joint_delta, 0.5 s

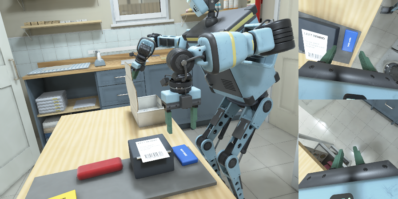R joints 134 65 -108 127 -116 92 -70, 480 -365 926, 34 -36 -87, -74 -67 -2, 30. L joints 136 54 -116 73 103 -81 -80, 586 448 922, 2 0 -100, -99 11 -2, 70. Torso joints 380. Base. Camera 890 986 1220, -34 -89 -31, -92 38 -9

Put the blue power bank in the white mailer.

R500500500500500500500500 L427498481501486586498500
